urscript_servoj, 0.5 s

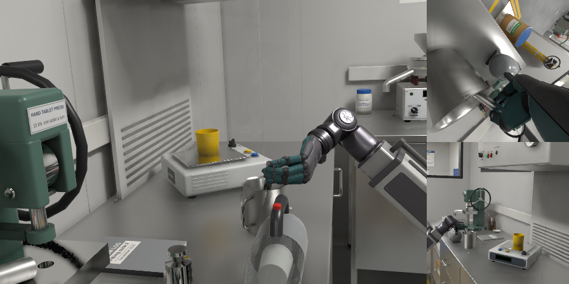R joints 57 132 24 57 -87 -148, 464 -323 1003, 87 -47 -14, 38 82 -42, 11, tips 15 34 122, 20 61 122, 4 59 123, -12 59 118, -27 58 108. Torso joints 254. Camera 1062 493 1315, -48 -85 -22, -86 50 -6
servoj([0.9975, 2.3007, 0.024, 1.0004, -1.5123, -2.5853])
rq_move(225)
set_thumb([0.015, 0.034, 0.122])
set_index([0.020, 0.061, 0.122])
set_middle([0.004, 0.059, 0.123])
set_ring([-0.012, 0.059, 0.118])
set_little([-0.027, 0.058, 0.108])
set_torso([0.254])

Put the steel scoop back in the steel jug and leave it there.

servoj([0.9861, 2.3046, 0.022, 0.9808, -1.5127, -2.5890])
rq_move(215)
set_thumb([0.014, 0.032, 0.121])
set_index([0.020, 0.063, 0.123])
set_middle([0.004, 0.061, 0.123])
set_ring([-0.012, 0.061, 0.119])
set_little([-0.027, 0.060, 0.108])
